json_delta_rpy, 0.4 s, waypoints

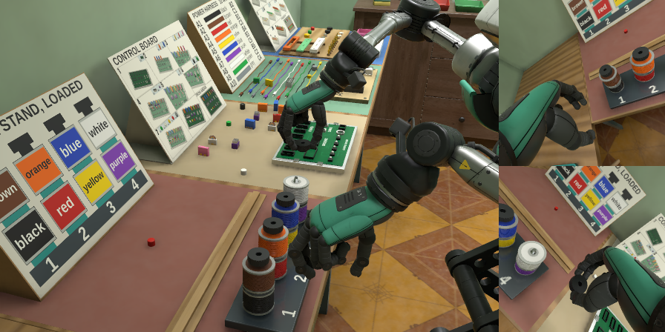R 508 -151 946, 0 -1 -100, 100 7 0, 26, tips 15 24 125, 24 65 126, 6 66 125, -10 42 56, -22 41 51. L 478 299 973, -1 -1 -100, -100 0 1, 47, tips 15 -16 124, 24 -77 126, 6 -77 125, -10 -40 65, -21 -39 59. Base. Camera 555 883 1436, 6 -88 -47, -100 -6 0

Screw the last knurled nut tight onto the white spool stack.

{"right": {"position": {"x": 11.6, "y": 95.3, "z": 10.0}, "rotation": {"roll": 0.3, "pitch": -0.1, "yaw": 10.7}, "grip": 0.12, "thumb": {"thumb_x": 1.6, "thumb_y": 14.7, "thumb_z": -3.1}, "index": {"index_x": -1.5, "index_y": -8.7, "index_z": -2.6}, "middle": {"middle_x": -0.2, "middle_y": -4.5, "middle_z": -1.0}, "ring": {"ring_x": -0.5, "ring_y": -0.5, "ring_z": 0.5}, "little": {"little_x": 0.4, "little_y": 0.0, "little_z": 0.0}}, "left": {"position": {"x": 0.1, "y": 0.2, "z": 0.0}, "rotation": {"roll": -0.1, "pitch": 0.0, "yaw": 0.0}, "grip": 0.48, "thumb": {"thumb_x": 0.3, "thumb_y": -0.2, "thumb_z": 0.0}, "index": {"index_x": 0.0, "index_y": 0.1, "index_z": 0.0}, "middle": {"middle_x": 0.0, "middle_y": -0.1, "middle_z": 0.0}, "ring": {"ring_x": 0.0, "ring_y": 0.0, "ring_z": -0.1}, "little": {"little_x": -0.6, "little_y": -0.1, "little_z": -0.5}}}
